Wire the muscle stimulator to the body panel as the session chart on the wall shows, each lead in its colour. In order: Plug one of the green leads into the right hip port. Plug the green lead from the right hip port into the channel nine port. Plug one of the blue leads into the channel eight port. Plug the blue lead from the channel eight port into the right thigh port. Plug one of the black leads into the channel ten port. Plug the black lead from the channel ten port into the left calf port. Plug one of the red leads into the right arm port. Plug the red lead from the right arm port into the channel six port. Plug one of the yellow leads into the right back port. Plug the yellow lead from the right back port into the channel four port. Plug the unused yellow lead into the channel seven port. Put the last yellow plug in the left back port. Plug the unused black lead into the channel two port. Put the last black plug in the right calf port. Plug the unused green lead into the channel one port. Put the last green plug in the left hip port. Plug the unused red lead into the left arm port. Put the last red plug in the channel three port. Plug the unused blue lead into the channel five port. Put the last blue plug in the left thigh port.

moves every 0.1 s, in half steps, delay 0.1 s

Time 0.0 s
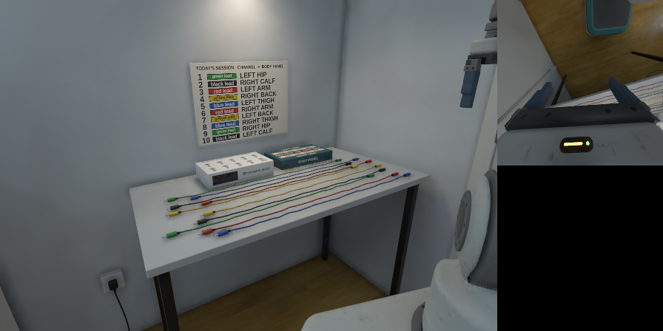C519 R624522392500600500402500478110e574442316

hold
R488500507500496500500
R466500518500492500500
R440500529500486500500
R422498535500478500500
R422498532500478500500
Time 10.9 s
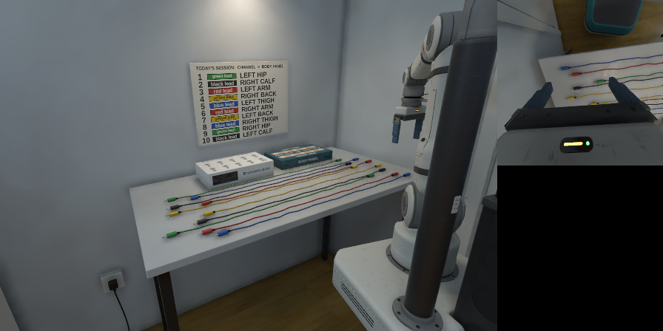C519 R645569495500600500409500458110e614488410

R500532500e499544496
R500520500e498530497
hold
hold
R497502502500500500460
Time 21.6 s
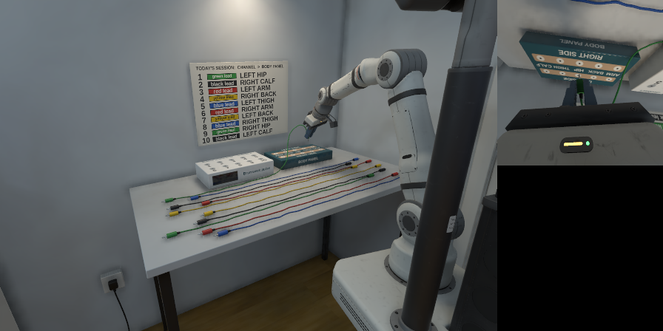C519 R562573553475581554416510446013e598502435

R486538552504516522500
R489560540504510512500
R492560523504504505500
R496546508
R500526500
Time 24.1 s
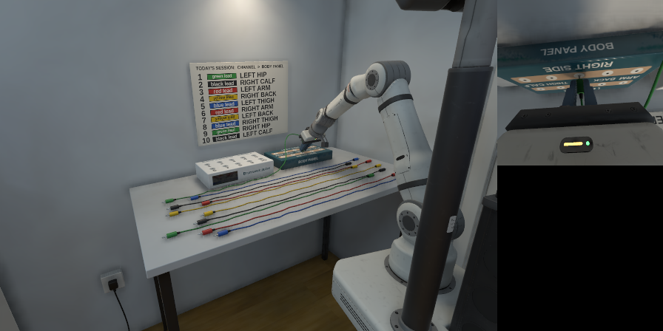C519 R558591562471575559410500456013e596508445

hold
hold
R502514499
R502526499
R502534499
R500534500
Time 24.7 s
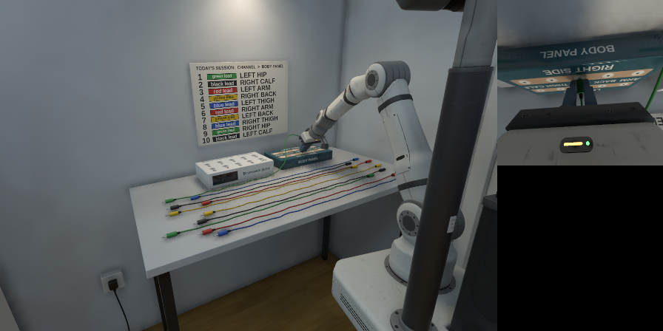C519 R558593562470574561410500456013e595508446

hold
hold
R500514497
R500506497
R500500497
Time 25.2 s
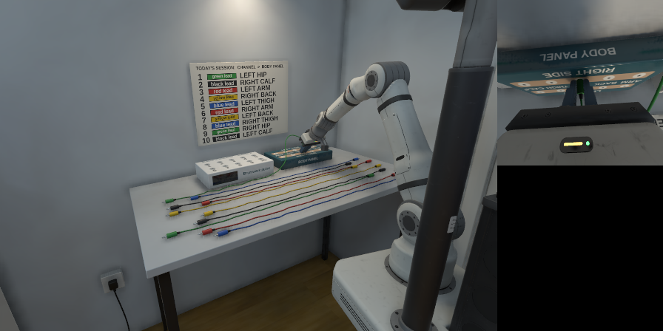C519 R558594562471574560410500456013e595508446

R500496497
R500494497497500500500
hold
hold
R502498499
hold
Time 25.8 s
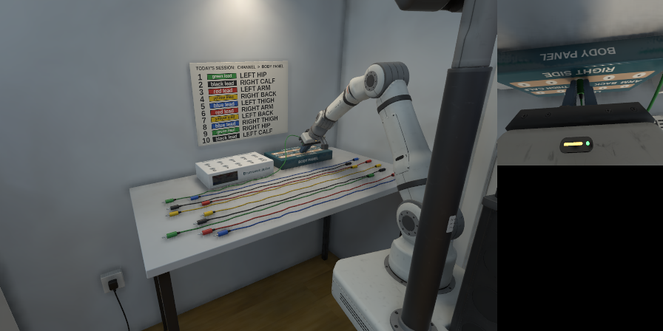C519 R558594562471575559410500456013e595508446

hold
hold
R500498500
hold
hold
hold
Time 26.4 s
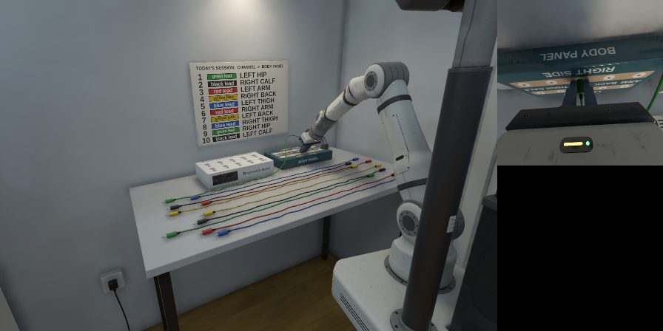C519 R558594562471575559410500456013e595509446

R500498500500500500510
hold
hold
hold
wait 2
R508478484
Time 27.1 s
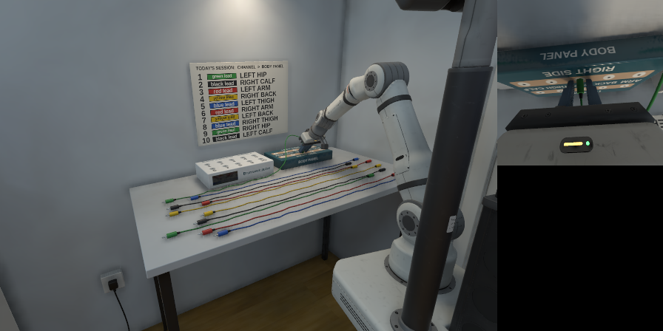C519 R558593562471575559410500456023e595508446

R514450468
R517418453498502501500
R507412445494504502500
R474428437485510503500
R437454430478516507500
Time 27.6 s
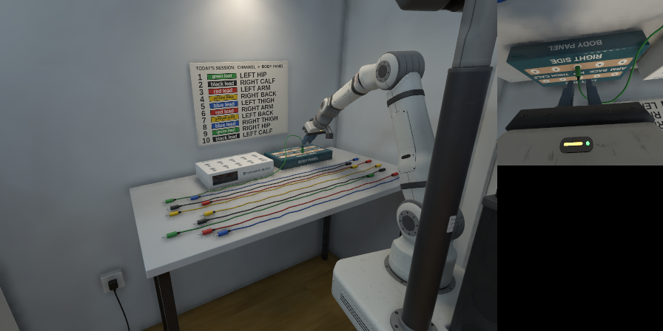C519 R559576551471577557409496459023e598501432

R414482436471520508500
R410496442468522511500
R411506446467522512500
R410508444467524512500
R411506446467524512500
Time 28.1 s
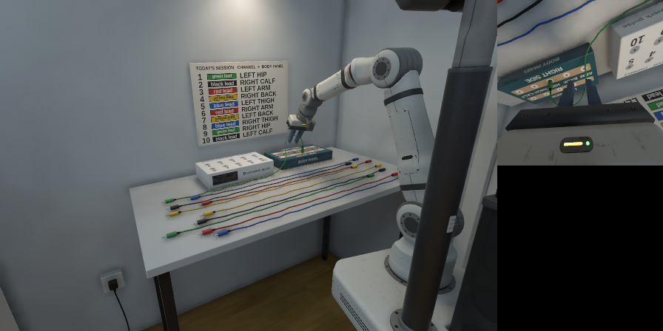C519 R538575536474588540404480480023e591501430

R411506446467522512500
R411506446467522512500
R411506446467522512500
R411506446467524512500
R412506448467524512500
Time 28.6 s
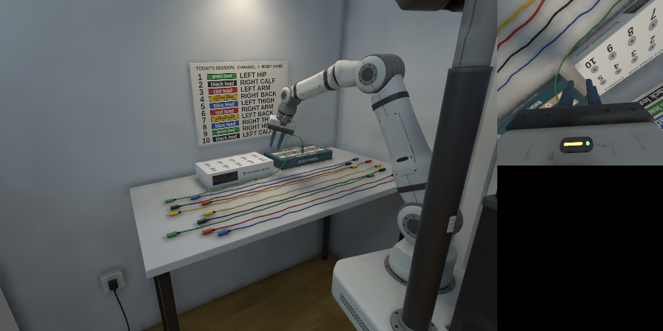C519 R515576522471594519405469507023e582505434

R411506446468522511500
R411506446468522511500
R411506446467522512500
R412506448467524512500
R412506448467524512500
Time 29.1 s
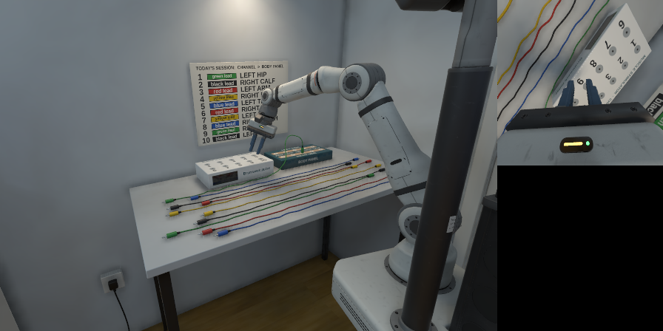C519 R491578507464593497414467538023e572510437

R411506446467522512500
R411506446468522514500
R412504448468524514500
R411506446467524512500
R411506446467522512500
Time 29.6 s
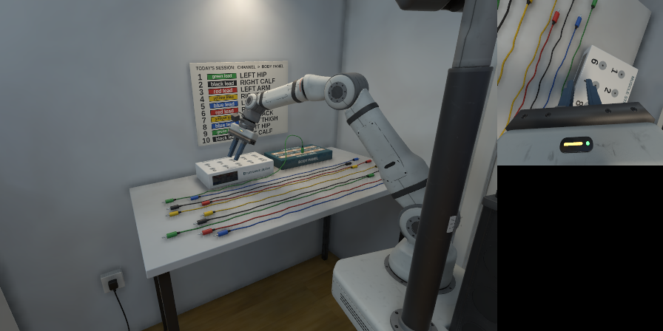C519 R471580495453587482426473561023e563516440

R411506446468522511500
R412504448468524511500
R412508448467524512500
R412514448468524514500
R412522448469524512500
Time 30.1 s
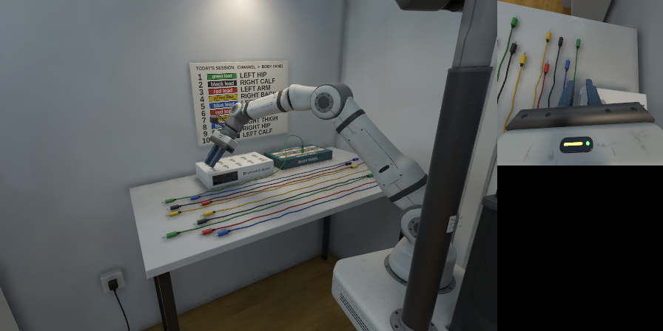C519 R449582481441575469442487580023e554522440

R409532447471522511500
R415550451474518509500
R422560458483512507500
R442556468491508504500
R463542480
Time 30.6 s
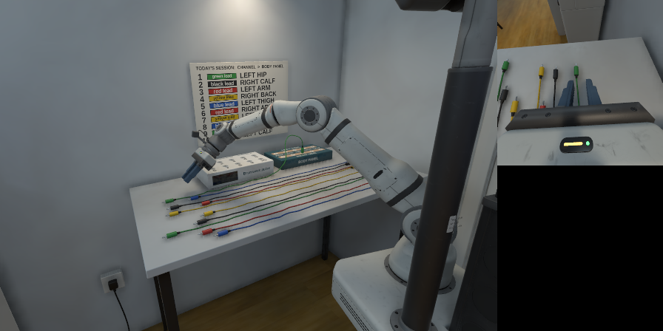C519 R429594470432565465454500589023e543531439

R484524492
R493510498
R496504498
hold
hold
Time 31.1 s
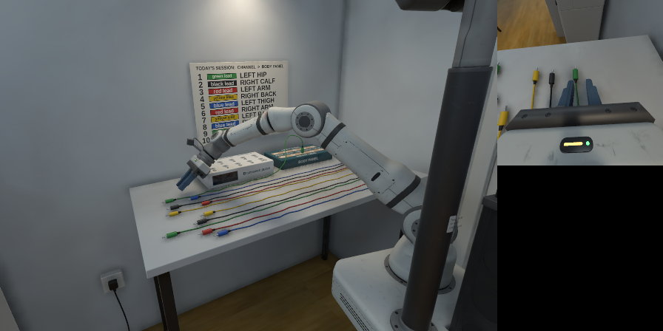C519 R426597468432564465455500589023e541533439

hold
R493506483
R482514466
R469524461
R464528472
R467528482
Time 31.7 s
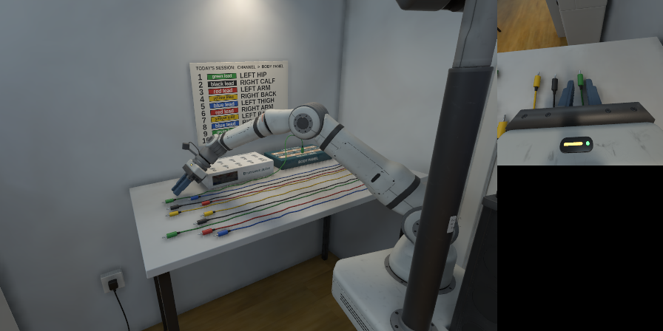C519 R420602461432564465455500589023e537535437

R476518488
R489508495
R496502498
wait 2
R500502500
R500506500
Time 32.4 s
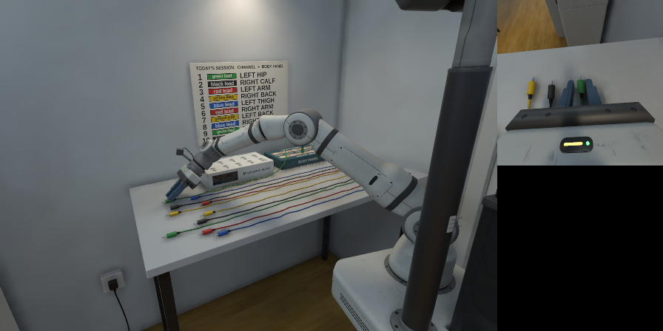C519 R418604460432564465455500589023e535538437

R500508500
R500508500
R500508500
R500508500
R500506500
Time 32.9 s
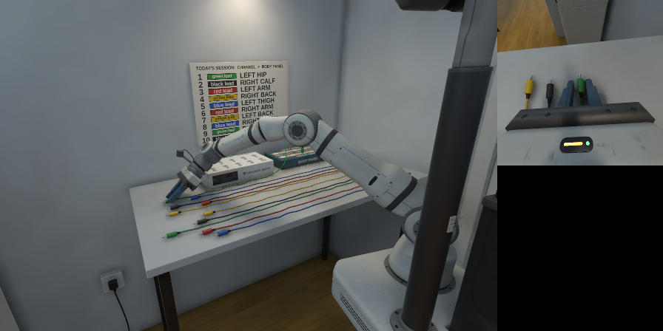C519 R418606461432564465455500589023e535539437

R500506500
R500500500
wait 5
R500500500500500500477
hold
hold
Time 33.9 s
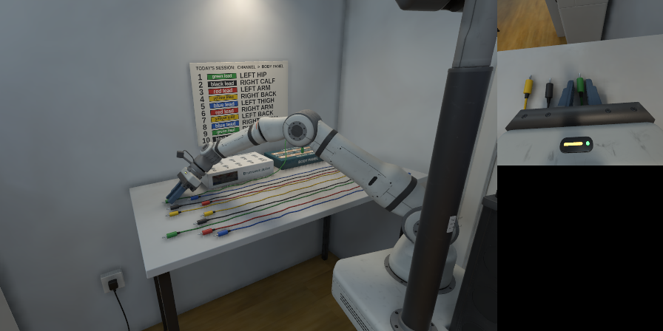C519 R418606461432564465455500589021e535539437

hold
hold
hold
R520482503
R540464508504498499500
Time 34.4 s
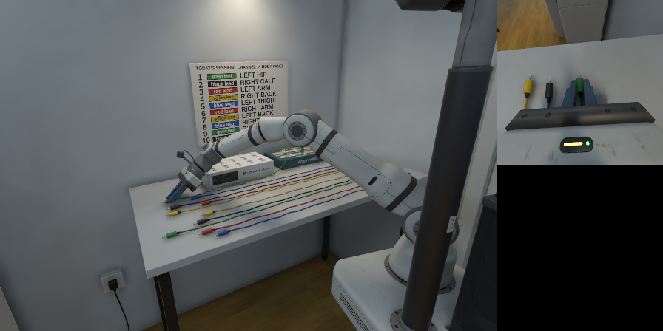C519 R420605461432564465455500589013e535538437

R566440516512492496500
R578436522520486493500
R583440526526480491500
R580448525529478489500
R576458526532476486500
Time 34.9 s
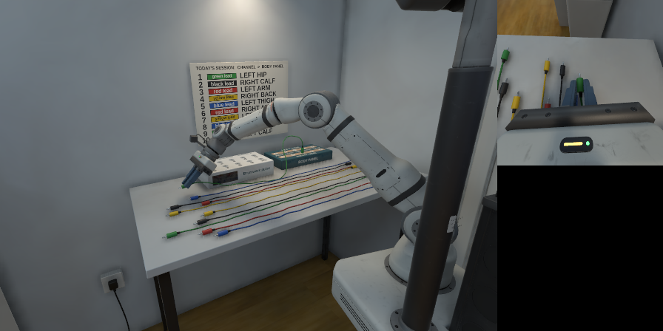C519 R439590467440574470442486581013e548523435

R574464527533476488500
R574468527533476488500
R576472529532476489500
R576474529532476489500
R576478529533476488500
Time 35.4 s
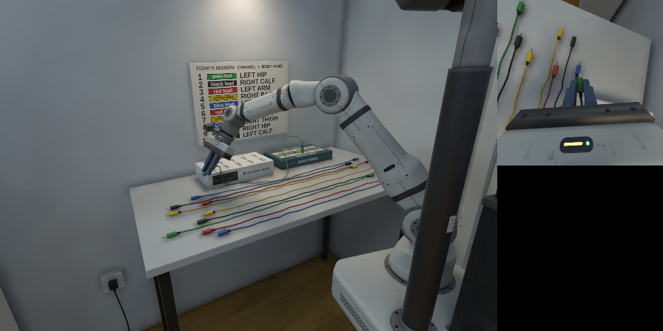C519 R456584473451585480427473563013e558514431

R577478528532476486500
R577480528531476488500
R576480526532476489500
R576478526532476489500
R576478526533478488500
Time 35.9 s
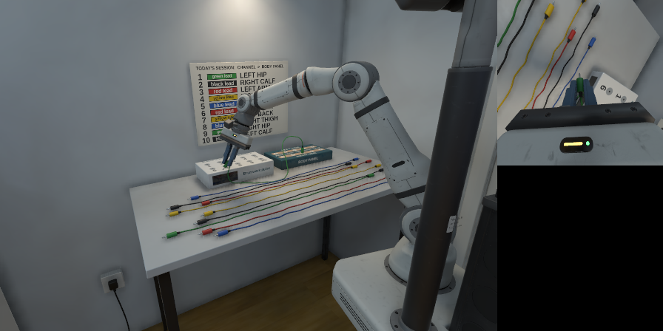C519 R475578480462592496414466537013e569506425

R574478527533478488500
R574480523532478489500
R575478525532476489500
R577480523532476489500
R575480525533476488500
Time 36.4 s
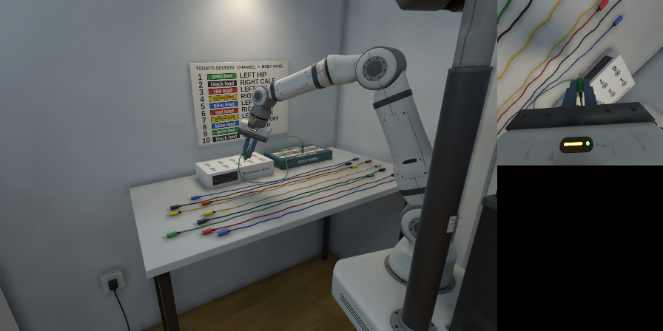C519 R494573487469594516406467509013e581499417

R575480525533478488500
R573480529532478489500
R564480540532478489500
R548482552532476489500
R520486565532476489500
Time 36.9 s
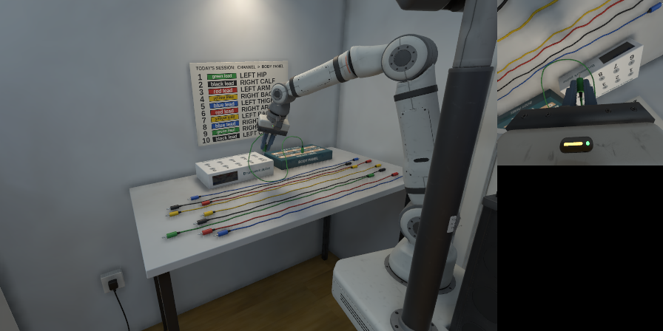C519 R510568496472589536404477482013e591495410

R492488570532478489500
R465492570533478488500
R447496566532478489500
R432502570530478490500
R424512573527482493500
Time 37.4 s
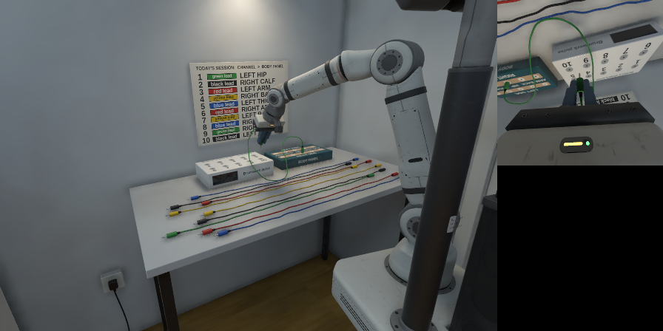C519 R502567513471580553409495459013e583499418

R435538560519488496500
R455560540
R480562520503498500500
R493548508
R502528499
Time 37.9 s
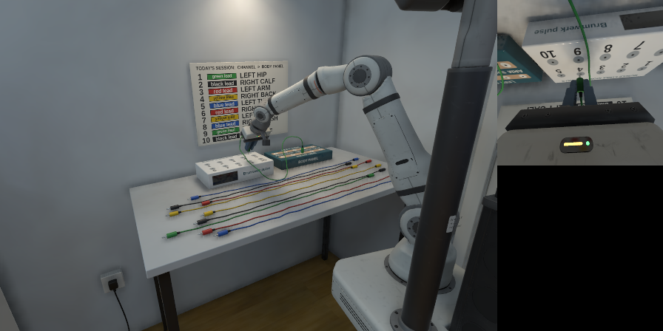C519 R492579522470576558411500454013e573505427

R502514499
hold
hold
hold
R500510497
R502520493
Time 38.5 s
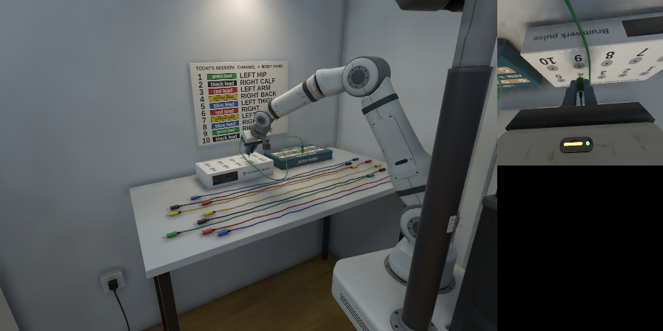C519 R492581522470576558411500454013e573505427

R502522493
R500514497
R500510500
R500512500
R500510500
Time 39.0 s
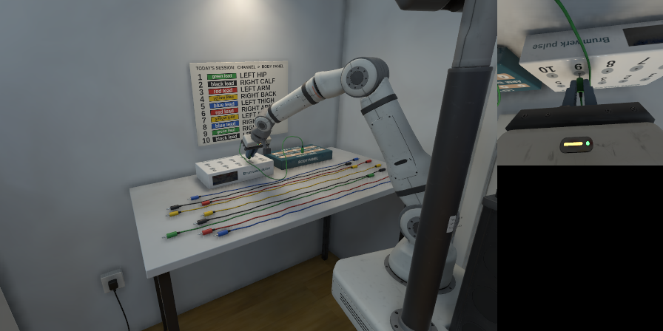C519 R492585522470576558411500454013e572505428

R502510499
hold
hold
hold
R500518500
R500528500
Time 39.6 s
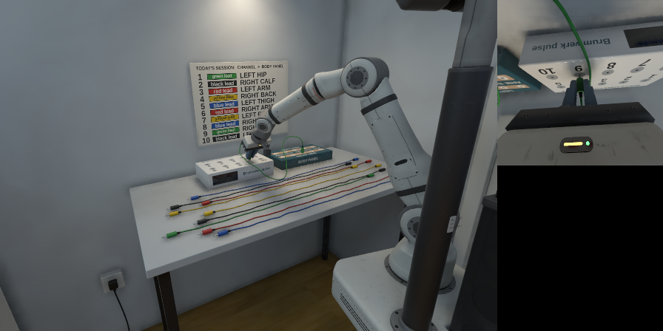C519 R492586522469575558411500454013e572506428

R500534500
R500536500
R500534500
R500526497
R500518497
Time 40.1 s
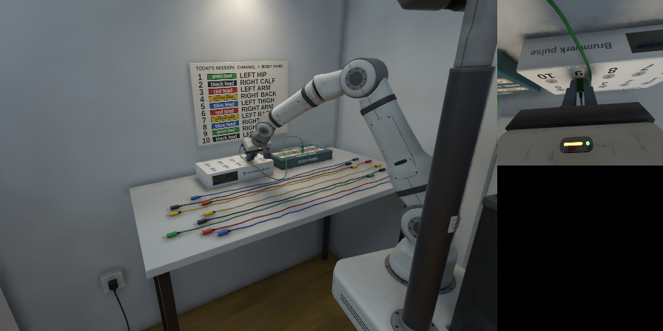C519 R492588522468574560411500454013e572506428

R500510497
R500504497
R500500497
R500498497
hold
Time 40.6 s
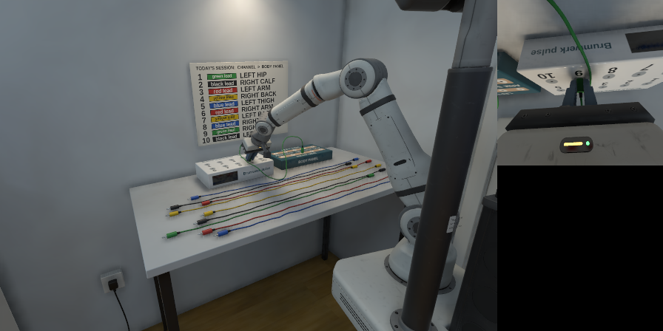C519 R492588522470575558411500454013e572506428

hold
R500498497500500500511
hold
hold
hold
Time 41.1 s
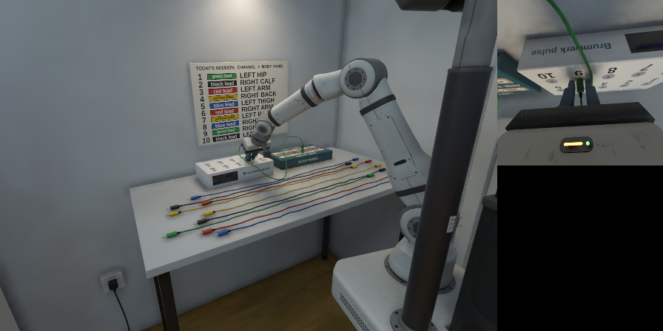C519 R492588521470575558411500454024e572506428

hold
hold
R508478487
R514456472498500501500
R526436451492506503500
R530436439484512505500
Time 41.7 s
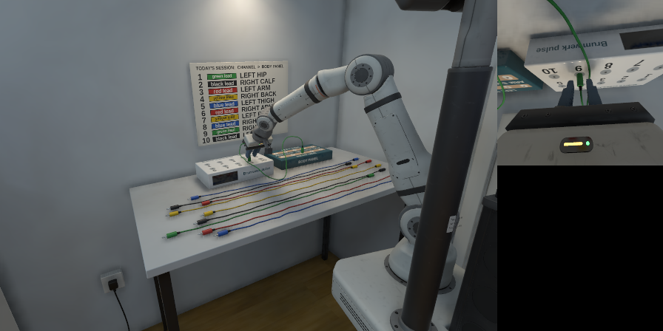C519 R495581516470576557411498455024e576502423

R524448441476518508500
R514464445470520510500
R503480453467522509500
R496484454467524509500
R484492455467524509500
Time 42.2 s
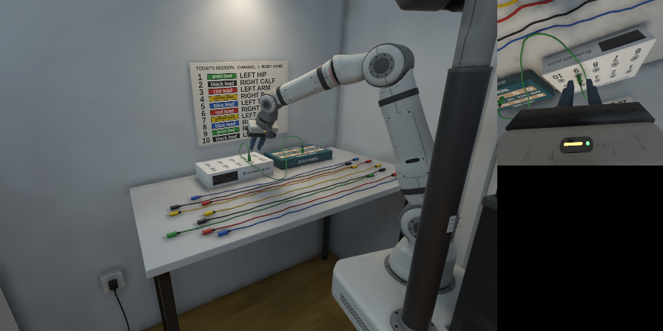C519 R498571503472586543405483474024e581499417

R477496458468524511500
R472502461467524512500
R467504465467524512500
R462508468467522509500
R460510469467522509500
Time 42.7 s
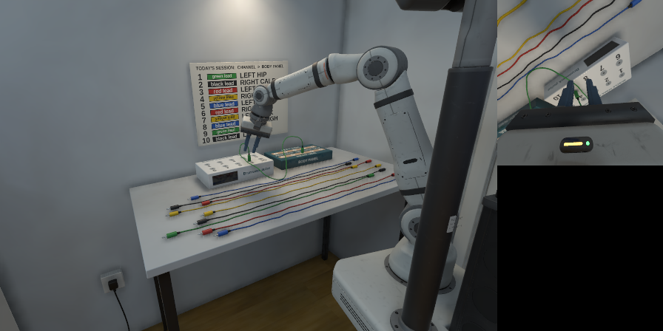C519 R491572493471593523405470501024e577501420

R461512474468524511500
R461514477468524511500
R458514476468524511500
R458514476467524512500
R458512476467524512500
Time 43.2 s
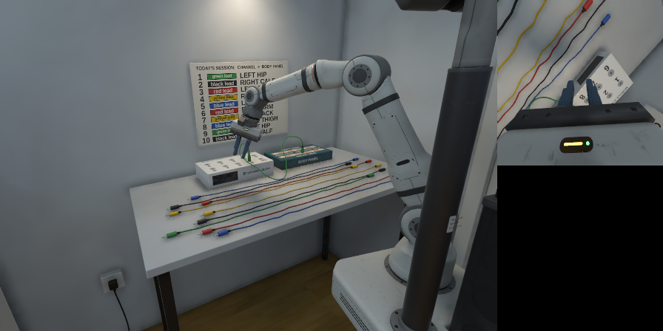C519 R480575487466594503411466529024e571505425

R459512478468522511500
R458516476468522511500
R461514477468524511500
R461516477468524511500
R459516478469524512500
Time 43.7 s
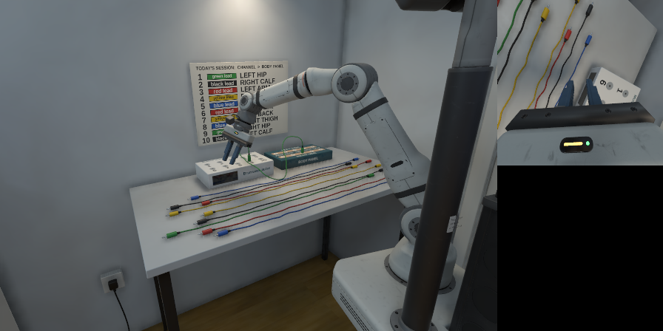C519 R469579480455588484424471558024e566509430

R459520478469524512500
R462522478467524512500
R463524480467524512500
R464526482468524511500
R466526480468522511500
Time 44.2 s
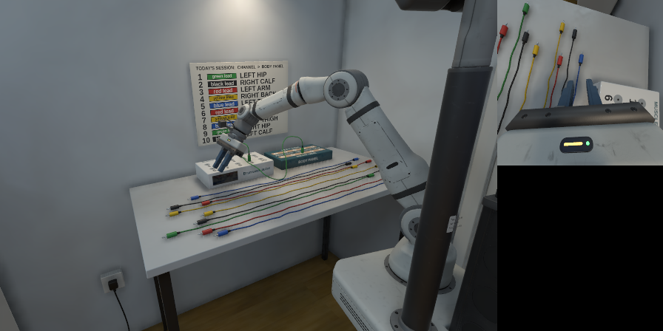C519 R460585475443577472440484579024e562513434

R465530479468522511500
R460538479469522512500
R459544478473522510500
R464544482480516507500
R472538486490508503500
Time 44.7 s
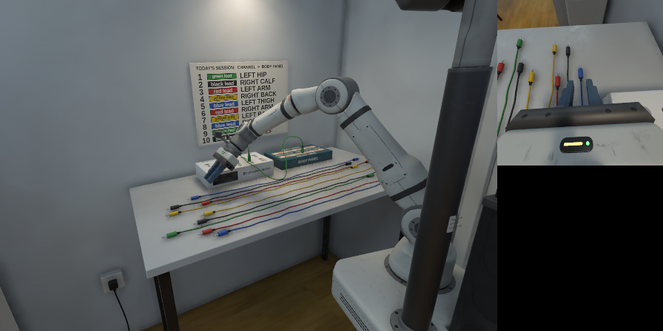C519 R450595470432565466455499589024e557518436

R483524490497502502500
R492512496
hold
R500500500
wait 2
R482512493
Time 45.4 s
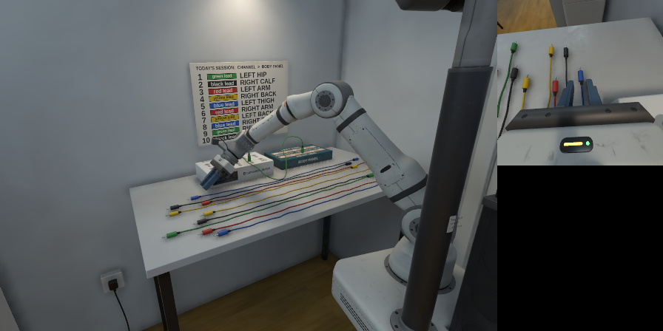C519 R449598469431564466455500589024e555519437

R468524486500498500500
R461534484500496500500
R468534484
R471544484
R474548482493496498477
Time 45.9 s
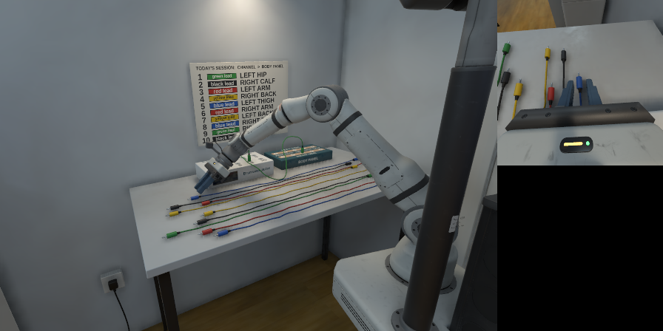C519 R443601468431565469456495590024e550522436

hold
R480544480
hold
hold
R482540479
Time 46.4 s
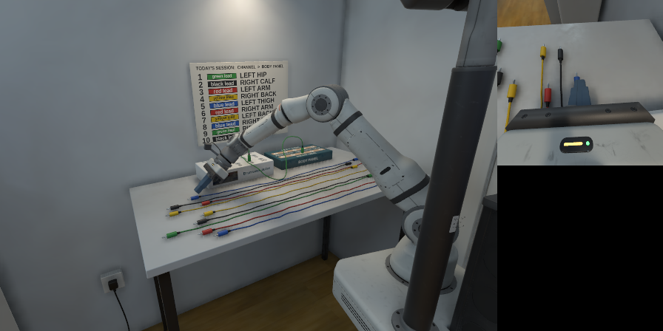C519 R442602468431567473457493590000e550522436

hold
hold
R482540479481492501526
hold
hold
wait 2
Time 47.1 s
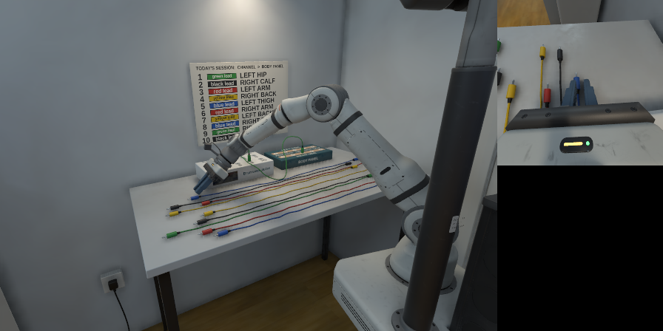C519 R442602468430567473457492590023e550522436

hold
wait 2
R487526479
R491512481
R494500485
R497492490486492501500
